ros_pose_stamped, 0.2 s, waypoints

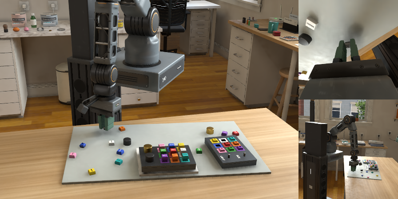R 76 -321 837, 0 0 -100, -100 10 0, 14. Base. Camera 664 -1268 1392, -38 84 -38, 91 41 1
pose: {position: {x: 0.0765, y: -0.3211, z: 0.8371}, orientation: {x: 0.673, y: -0.740, z: 0.000, w: 0.001}}
gripper: {position: 0.0143}
base: {forward: 0.0000, left: 0.0000, turn_left: 0.000}

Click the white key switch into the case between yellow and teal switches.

pose: {position: {x: 0.1016, y: -0.3148, z: 0.8614}, orientation: {x: 0.673, y: -0.740, z: 0.002, w: 0.002}}
gripper: {position: 0.0003}
base: {forward: 0.0001, left: 0.0000, turn_left: -0.001}
